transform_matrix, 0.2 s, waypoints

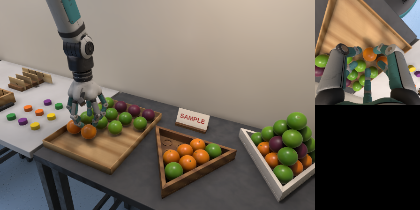R 463 209 952, 0 -1 -100, -11 99 -1, 57, tips 0 -36 147, 35 -11 147, 22 29 147, -21 30 147, -35 -11 147. Base. Camera 194 -467 1404, 57 66 -49, 77 -64 4
matrix: -0.994 -0.112 0.005 0.463 -0.112 0.994 -0.009 0.209 -0.004 -0.009 -1.000 0.952; gripper: 0.057; thumb: 0.000 -0.036 0.147; index: 0.035 -0.011 0.147; middle: 0.022 0.029 0.147; ring: -0.021 0.030 0.147; little: -0.035 -0.011 0.147
base: 0.000 0.000 0.000

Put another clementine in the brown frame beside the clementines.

matrix: -1.000 -0.011 -0.001 0.447 -0.011 1.000 -0.001 0.259 0.001 -0.001 -1.000 0.946
